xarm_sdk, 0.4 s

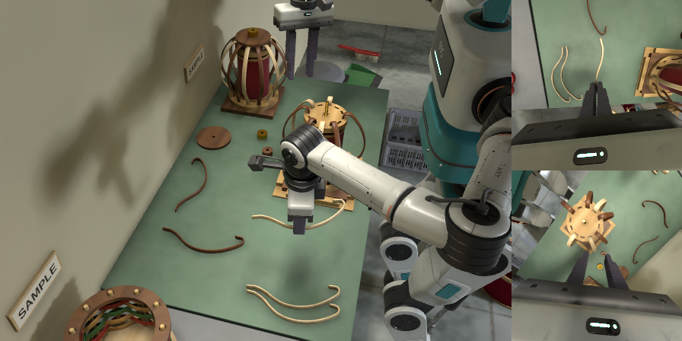R 448 -57 291, 0 11 -99, 91 42 4, 38. L 418 308 144, -2 -17 -99, 6 -98 16, 5. Base. Camera 412 1019 958, 10 -73 -68, -99 -13 -1
right.set_servo_cartesian([448.5, -57.0, 290.9, 177.5, -5.7, 114.9])
right.set_gripper_position(254)
left.set_servo_cartesian([417.7, 307.7, 144.4, 170.5, 1.4, 3.0])
left.set_gripper_position(31)
base.move(0.0, 0.0, 0.0)

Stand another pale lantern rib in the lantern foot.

right.set_servo_cartesian([422.8, -40.8, 329.4, 187.3, -18.9, 74.0])
left.set_servo_cartesian([405.2, 260.4, 218.3, 163.1, 10.9, 24.0])
left.set_gripper_position(0)
base.move(-0.1, 0.0, 0.0)
